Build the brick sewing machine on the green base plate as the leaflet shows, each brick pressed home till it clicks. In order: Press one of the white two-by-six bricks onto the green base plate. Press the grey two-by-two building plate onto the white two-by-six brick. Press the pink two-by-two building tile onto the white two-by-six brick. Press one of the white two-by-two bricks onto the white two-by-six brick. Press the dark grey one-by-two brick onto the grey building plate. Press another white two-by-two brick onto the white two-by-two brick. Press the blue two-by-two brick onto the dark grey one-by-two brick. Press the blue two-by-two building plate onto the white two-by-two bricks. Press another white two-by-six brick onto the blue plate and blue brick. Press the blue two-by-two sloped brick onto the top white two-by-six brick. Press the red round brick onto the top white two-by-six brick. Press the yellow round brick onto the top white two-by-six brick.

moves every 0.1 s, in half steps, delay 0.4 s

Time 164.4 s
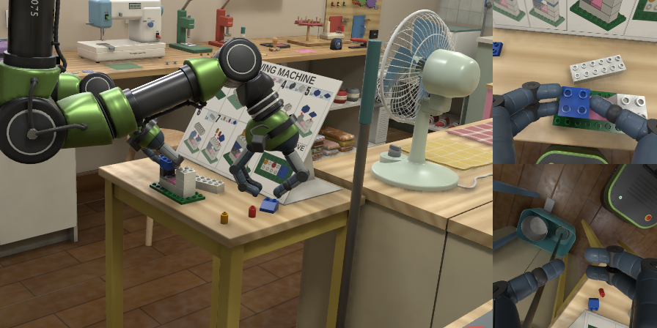C519 R516603521499600500403499525022t500480630i512519630m488519630e423569492 L467620607547573549567506426031t500524629i512477630m488476630e344568578

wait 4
L497494499
L497488499
L497480499
L498472501
L495466515495500504500t500497499i500502500m500502500
L491464533489498510500t500498500
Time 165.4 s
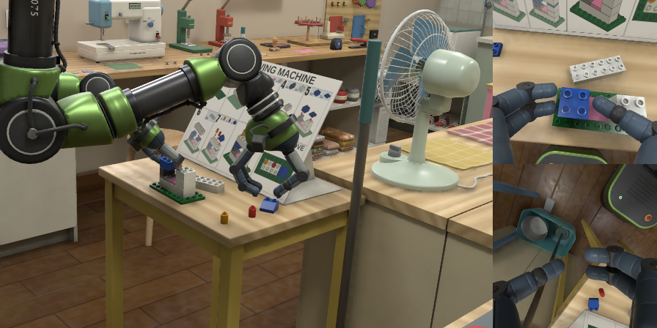C519 R516603521499600500403499524022t500480630i512519630m488519630e423569492 L467620607547573549567506426039t500529629i512473630m488473630e344568578

L485466557483496517500t500497499
L481474575476496522500t500500501i500500501m500500501
L477490589474494527500m500500501
L476506598470494528500
L474522603469494531500m500501500
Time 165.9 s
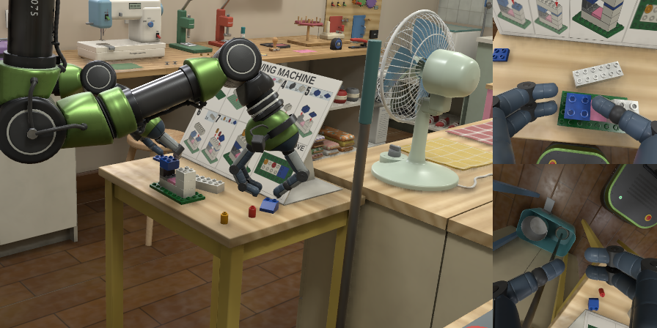C519 R516603521499600500403499524022t500480630i512519630m488519630e423569492 L466614609546576547567505426036t500527629i512474630m488474630e345568577

L472534604467494531500i500501500
L472542604469494531500
L474548603469494531500
L476548598471494530500
L477546594472494527500
